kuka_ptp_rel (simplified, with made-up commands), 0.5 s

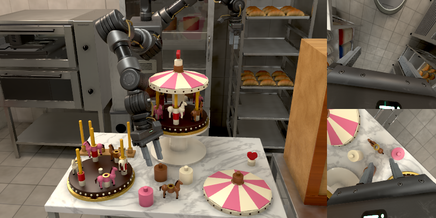R joints 36 124 -97 91 -16 19 -63, 100 -825 140, 24 -21 -95, -66 -75 -1, 44. L joints 131 -10 -115 70 -75 48 168, 527 -25 362, 0 0 -100, 0 100 0, 110. Torso joints 825. Base. Camera 137 -1786 755, 0 92 -40, 100 -1 -2

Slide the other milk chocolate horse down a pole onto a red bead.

R: PTP_REL {A1 1.02, A2 -4.05, A3 -2.84, A4 -9.00, A5 9.58, A6 10.77, A7 -16.48}
L: PTP_REL {A1 -0.02, A2 -0.08, A3 -0.09, A4 -0.14, A5 0.01, A6 0.07, A7 -0.08}
